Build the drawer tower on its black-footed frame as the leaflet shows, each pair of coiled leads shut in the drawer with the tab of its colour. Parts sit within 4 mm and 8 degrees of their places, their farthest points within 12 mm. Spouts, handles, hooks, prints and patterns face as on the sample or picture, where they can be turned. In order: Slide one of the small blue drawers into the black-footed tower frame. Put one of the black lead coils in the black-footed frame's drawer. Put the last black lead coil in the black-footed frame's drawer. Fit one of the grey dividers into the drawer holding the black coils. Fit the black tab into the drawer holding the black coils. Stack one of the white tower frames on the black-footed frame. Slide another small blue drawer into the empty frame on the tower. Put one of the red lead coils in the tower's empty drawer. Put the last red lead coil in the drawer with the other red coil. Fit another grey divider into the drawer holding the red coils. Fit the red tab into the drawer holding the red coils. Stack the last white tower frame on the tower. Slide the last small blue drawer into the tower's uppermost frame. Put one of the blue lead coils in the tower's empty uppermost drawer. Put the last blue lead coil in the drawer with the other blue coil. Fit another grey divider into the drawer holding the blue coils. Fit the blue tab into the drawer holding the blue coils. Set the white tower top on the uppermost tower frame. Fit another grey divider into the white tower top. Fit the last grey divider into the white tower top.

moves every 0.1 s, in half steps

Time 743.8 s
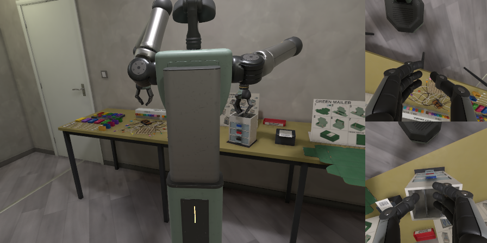C519 R593605593501600501422500563030t500475645i523524646m500523646r477523646e637507540 L438582584500600500400500510015t500517644i523485646m500484646r477485646e477455543

R436522439t500488500i500512500m500512500r500512500e494508510
R441548443t500488500i500512500m500512500r500512500
R450566453t500487500i500512500m500512500r500512500
R461570464t500487500i500512500m500512500r500512500
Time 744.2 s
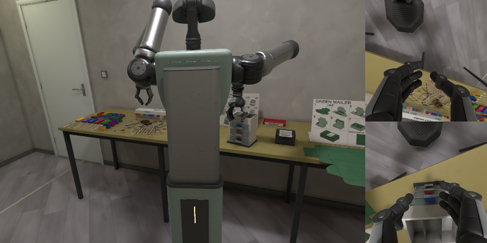C519 R581616582501600501422501563058t500462645i523538646m500537646r477537647e635512543 L438582584500600500400500510015t500517644i523485646m500484646r477485646e477455543

R472560473t500489500i500510500m500510500r500510500
R483540482501498503500m500507500r500507500
R492520488
hold
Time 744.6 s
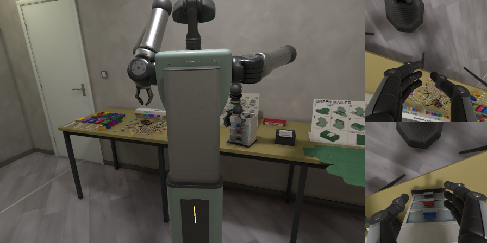C519 R578624579500600501422500562074t500454645i523545646m500545647r477546647e634517546 L438582584500600500400500510015t500517644i523485646m500484646r477485646e477455543

hold
Rt500499500
hold
hold
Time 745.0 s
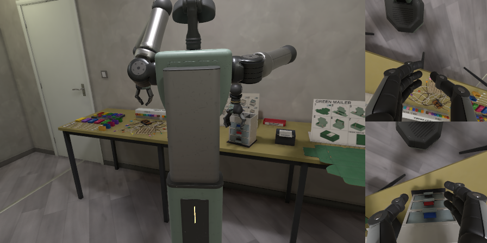C519 R578624579500600501422500562075t500453645i523546646m500546646r477546647e634517546 L438582584500600500400500510015t500517644i523485646m500484646r477485646e477455543

hold
hold
hold
hold
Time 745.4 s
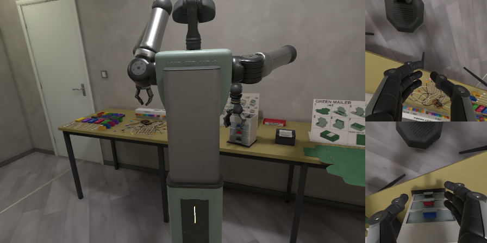C519 R578623579500600501422500562075t500453645i523546646m500546646r477546647e634517546 L438582584500600500400500510015t500517644i523485646m500484646r477485646e477455543

done
